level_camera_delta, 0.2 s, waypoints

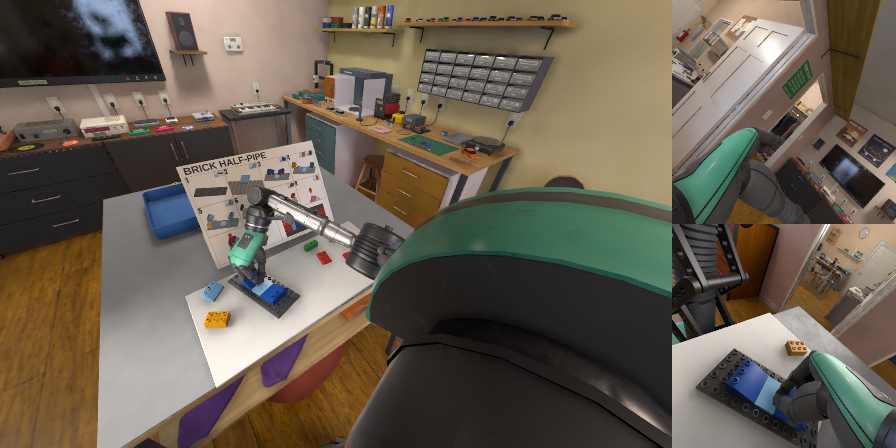R -188 520 412, 14 99 -8, -54 1 -84, 0, tips 18 41 124, 17 50 125, 7 44 66, -10 40 59, -21 40 54. L -484 128 -273, -31 2 95, 93 22 30, 96, tips 15 12 123, 21 -106 124, 4 -106 125, -13 -107 122, -28 -104 102. Base. Head -51 36. Camera 554, 2 62 79, 100 -4 0

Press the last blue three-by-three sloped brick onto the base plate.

R501510500499500500501t499516494i502484493m500501497r500502497l500501499 L498500504499500500500 B500500500 E503500
